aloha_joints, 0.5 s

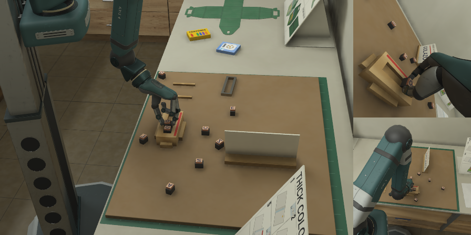R joints 42 59 136 -63 -24, 358 -272 68, 0 -34 -94, 91 -39 14, 9, tips 16 30 124, 16 65 125, 6 45 63. Torso joints 841. Base. Camera 282 -1461 960, 7 80 -59, 99 -13 -6
[0.739, 1.037, 2.370, -1.107, -0.421, 0.10, 0.016, 0.030, 0.124, 0.016, 0.065, 0.125, 0.006, 0.045, 0.063, 0.841, 0.000, 0.000, 0.000]

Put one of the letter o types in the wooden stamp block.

[0.744, 1.005, 2.352, -0.988, -0.437, 0.00, 0.016, 0.040, 0.121, 0.016, 0.054, 0.123, 0.006, 0.045, 0.063, 0.841, 0.000, 0.000, 0.000]
